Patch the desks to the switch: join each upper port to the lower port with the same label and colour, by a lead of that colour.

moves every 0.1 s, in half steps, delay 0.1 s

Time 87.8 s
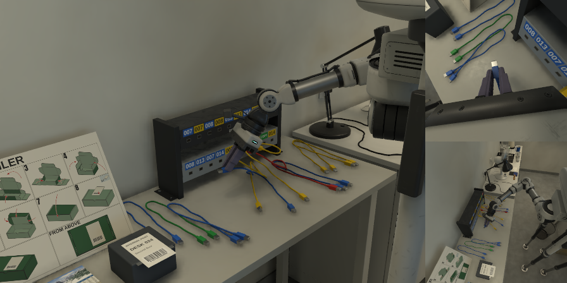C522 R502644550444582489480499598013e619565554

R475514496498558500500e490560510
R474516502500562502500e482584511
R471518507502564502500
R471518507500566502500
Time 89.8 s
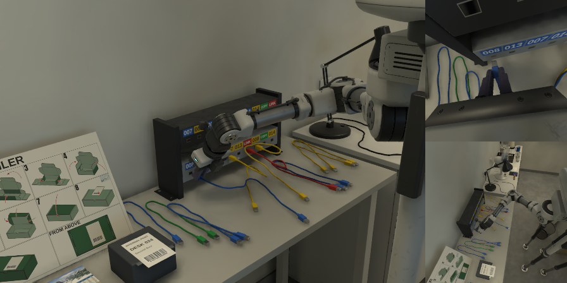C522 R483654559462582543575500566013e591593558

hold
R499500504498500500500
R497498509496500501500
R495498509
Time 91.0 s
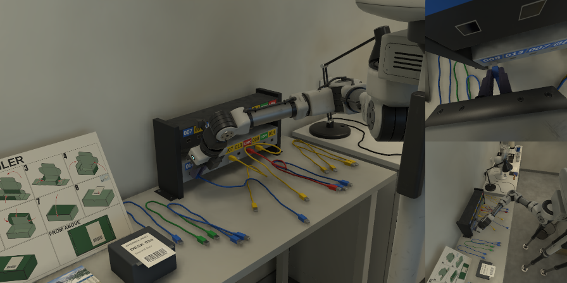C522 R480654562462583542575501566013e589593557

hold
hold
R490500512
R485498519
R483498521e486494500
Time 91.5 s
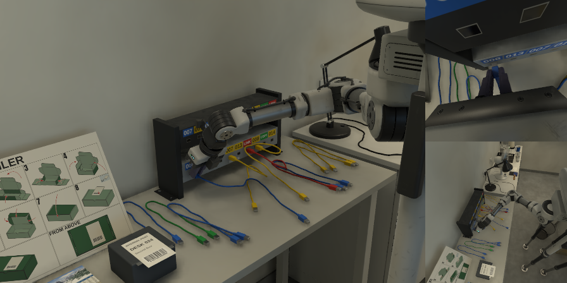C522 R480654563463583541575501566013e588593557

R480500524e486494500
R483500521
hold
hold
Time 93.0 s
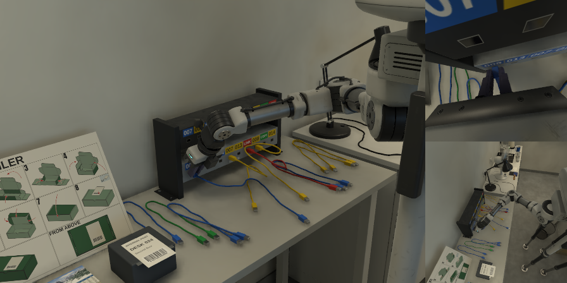C522 R479654564462583542575501566013e588592558

hold
hold
R503494495
R510482488
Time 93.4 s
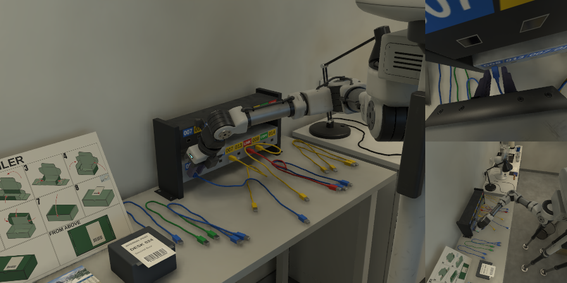C522 R479653564462583542575501566024e589592558

R522468474500494500500
R535456453500486500500e537472504
R539458446500472500500e555468503
R532470452500454500500e565470499
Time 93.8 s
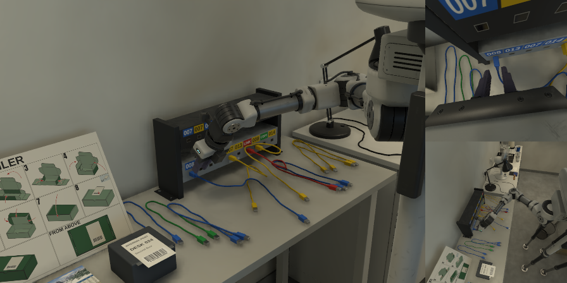C522 R486645555458582538568501574024e596587558

R523480459500442498500e566470497
R520486462500436498500e558464494
R516488463500436500500e552466493
R514490463500436500500
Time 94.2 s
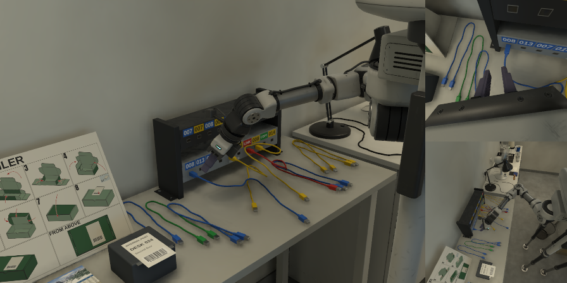C522 R490641547446582516529500596024e609580557

R510492462498436500500
R508494462500436500500
R507494460500436500500
R507496460500436500500
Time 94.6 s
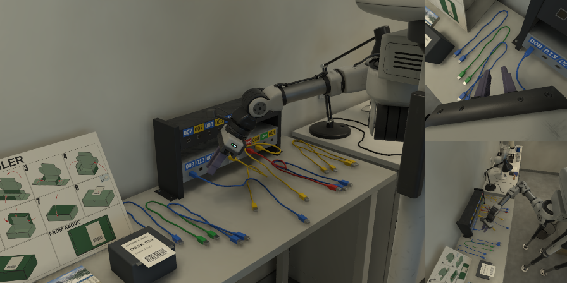C522 R493639537445582486476501597024e613577556

R507498458500436500500
R507500458500436498500
R509500458500434500500e470524505
R509502458500434500500
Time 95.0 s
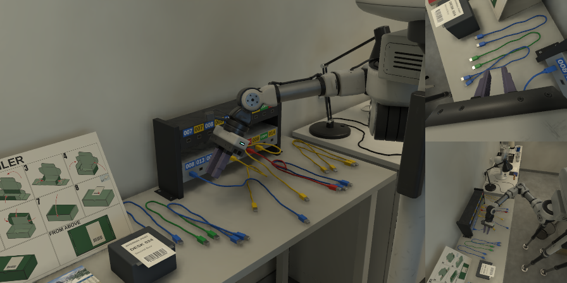C522 R494639529456582465438501579024e609582557

R511502459500436500500
R512504461500436500500
R516506463500436500500e450514505
R518506462500436500500e452506504
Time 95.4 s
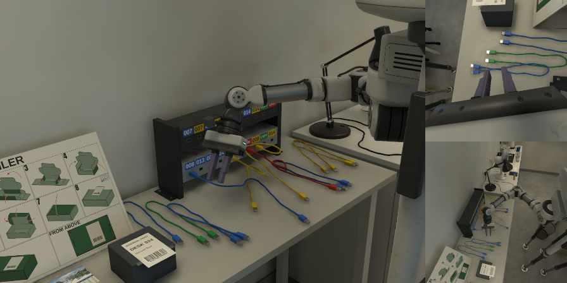C522 R497640521477582448409500541024e600587558

R520508464500436500500e448504503
R523510468500438500500e447506501
R523512470500438500500e445504499
R525514471500436500500e445506497
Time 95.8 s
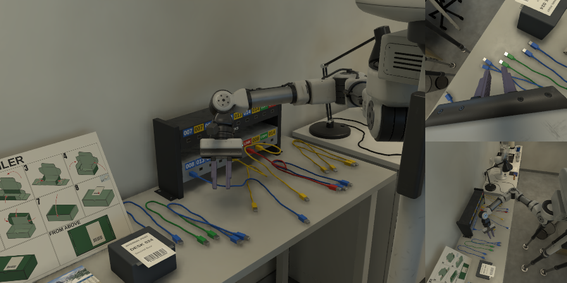C522 R502642514503582443400500495024e589588558

R526518473500436500500e449504497
R525522477500438500500e448506495
R525524479500438498500e446504493
R523528480500438498500e446504491
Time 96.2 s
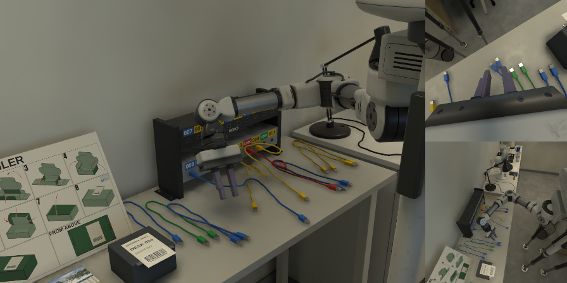C522 R507646508529582451414500450024e577589557

R520534484500440500500e447506489
R516542487500444500500e453512488
R512546490500458500500e463518488
R511546494500476500500e480520491
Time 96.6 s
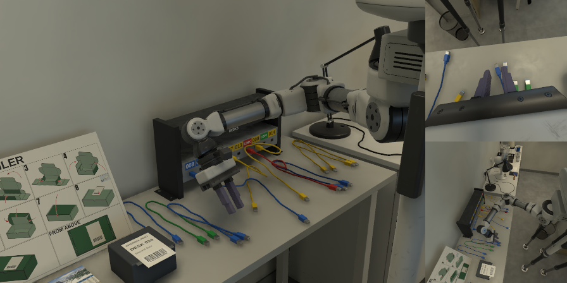C522 R511655505546582465440500420024e567592555

R508540497500490500500e493516495
R504532497
R502524498
R500518500
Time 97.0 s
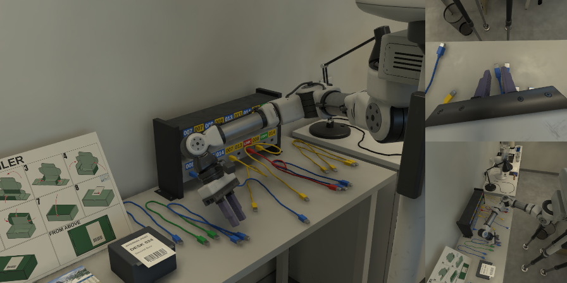C522 R512662505548582468444500417024e566595554

R498510500
hold
R500500500
hold
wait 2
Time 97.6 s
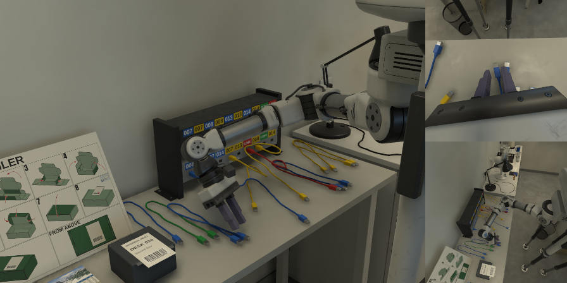C522 R512664505547582467444500417024e566596554

R506500497513498492500
R511502494528498483500
R513504492537498477500e436462485
R515504491540500475500e421444477
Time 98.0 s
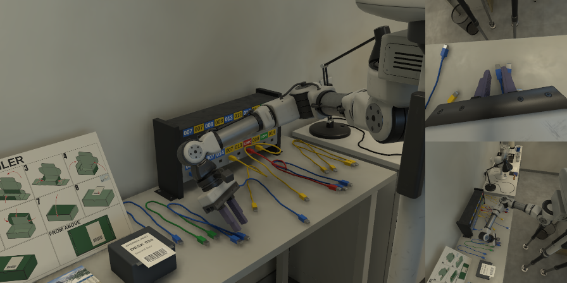C522 R514664503558580485446524419024e558591552

R515504493536500475500e424454473
R511506496529500481500
R506510497516500489500
R502512498
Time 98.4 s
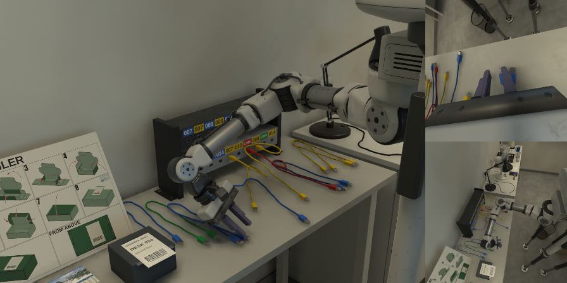C522 R516666503567574498450544425024e547586547

R502510500
R500506498
R495502493
R490500488
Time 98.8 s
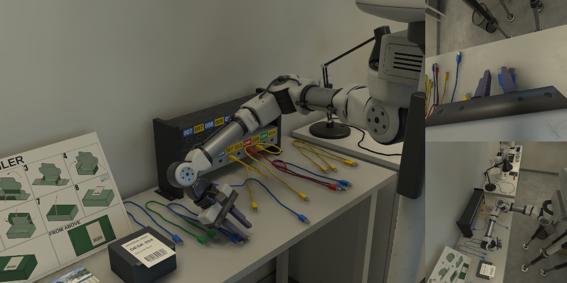C522 R516667502568574498450544425024e546587546

R489500484
R489500482
R490500490
R492500499
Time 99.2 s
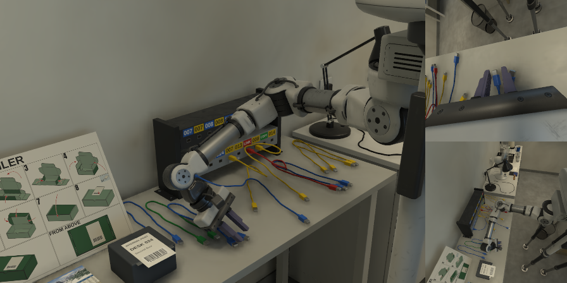C522 R514667499568574498450544425024e543588545

R491500508
R490500510
R490502512
R492504514e493494497
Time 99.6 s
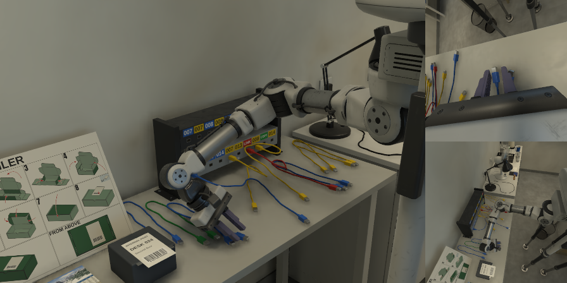C522 R512667501568574498450544425024e543588544

R496504515
R500504514
R504504511493500505500
R505506507482500511500
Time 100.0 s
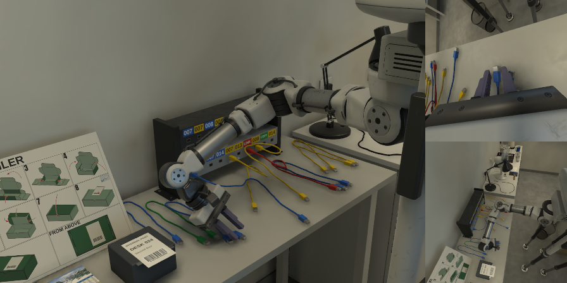C522 R512668504566575495449540423024e544588545

R505510505467500522500
R503512506456500530500
R503510506458500528500e582524530
R501508504467500522500e560520518
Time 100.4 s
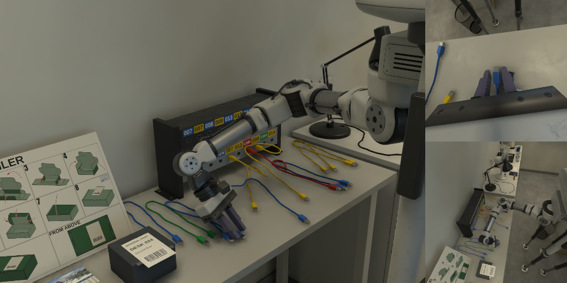C522 R512670505552582475445510417024e560592552

R500504502482500511500
R500502500
hold
hold
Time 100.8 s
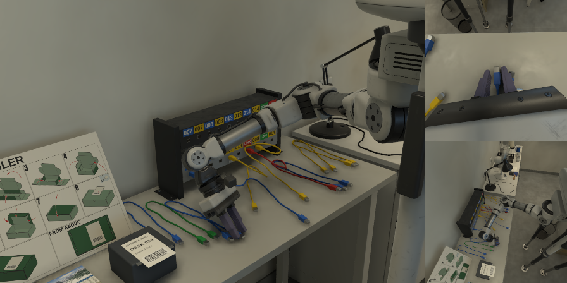C522 R512671505548582468445500417024e564594553

hold
hold
R493500505
R486500511
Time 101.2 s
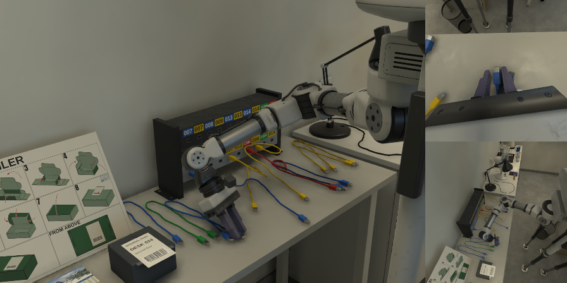C522 R512671505548582468445500417024e564594553

R486500511
R487500508
hold
hold
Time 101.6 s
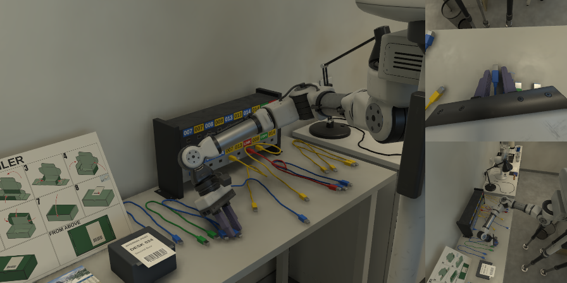C522 R509671507548582468445500417024e562594552

hold
hold
hold
hold
R497500505
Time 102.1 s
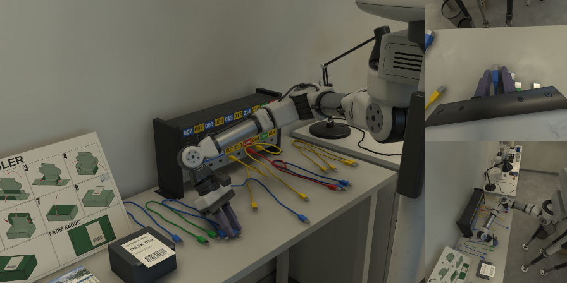C522 R509671507548582468445500417024e562594552

R493500509
R491500508
R493500505
hold
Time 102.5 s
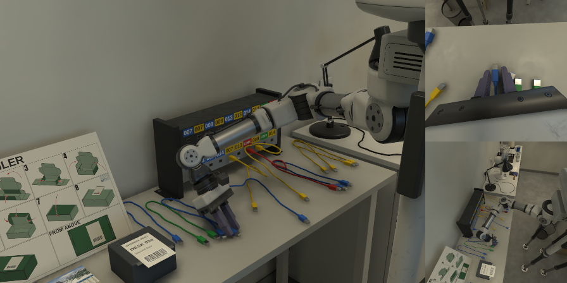C522 R508671508548582468445500417024e561594552

R498500502
hold
hold
hold
R500488500
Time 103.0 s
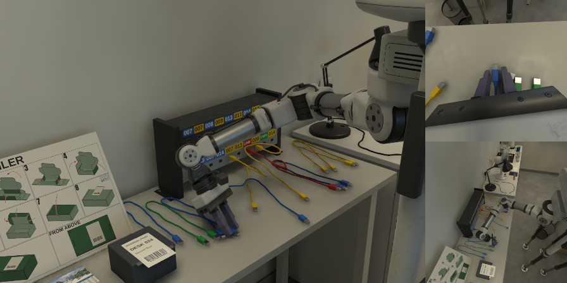C522 R507671509548582468445500417024e561594552

R500476500
R500472500e505480505
R500474500e501480504
R500480500
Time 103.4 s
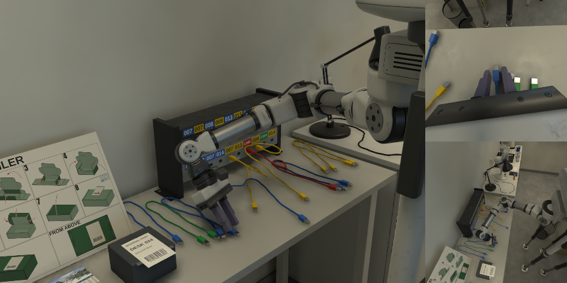C522 R507666509548582468445500417024e561591553

R500488500
hold
R500498500
hold
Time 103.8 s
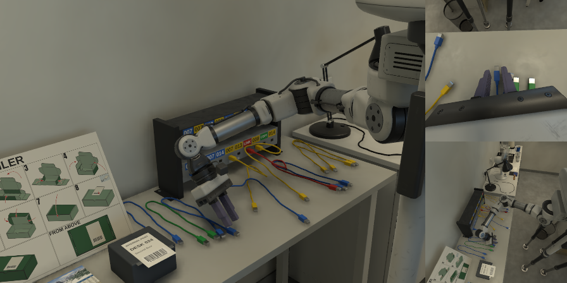C522 R507664509548582468445500417024e562590553

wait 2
R500502502500504500500
R501504504500508500500
R499510506500514500500
R497514509500518502500
